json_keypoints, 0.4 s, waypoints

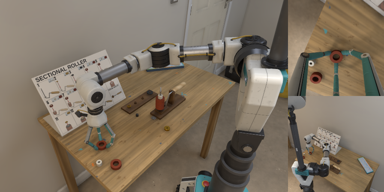R 609 156 793, 0 0 -100, -44 -90 0, 40, tips 0 -25 198, 23 14 199, -23 14 199. Base. Camera 240 731 1555, 23 -77 -59, -96 -29 1
{"arm": {"points": [609.1, 156.7, 913.4, 622.0, 183.3, 793.3, 596.0, 129.5, 793.5], "thumb": [0.0, -25.0, 198.0], "index": [23.0, 14.0, 198.6], "middle": [-22.9, 14.0, 199.0]}, "base": [0.0, 0.0, 0.000]}

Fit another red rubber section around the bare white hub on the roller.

{"arm": {"points": [606.8, 152.9, 938.3, 616.5, 172.7, 818.2, 597.0, 132.3, 818.3], "thumb": [0.0, -2.3, 191.1], "index": [-6.5, -3.9, 187.2], "middle": [7.5, -4.1, 187.3]}, "base": [0.0, -0.1, 0.000]}
